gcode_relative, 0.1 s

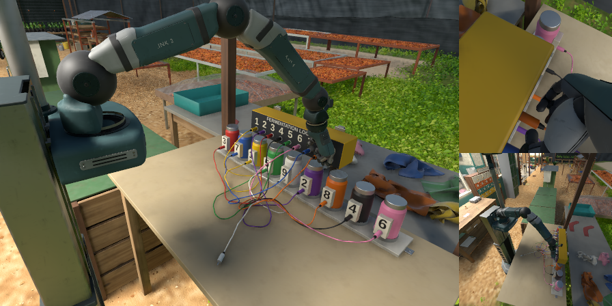R 719 -87 1081, 24 56 -79, 7 -82 -57, 17, tips 14 25 106, 17 71 107, 6 41 68. Base. Camera 4 -672 1540, 46 76 -46, 85 -52 0

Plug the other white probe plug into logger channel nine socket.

G91 G1 X-7.5 Y-4.5 Z4.5 A-0.4 B0.9 C1.5 S21.2
M100 (index) 0.4 -1.0 0.2
M100 (middle) 0.3 0.6 1.1
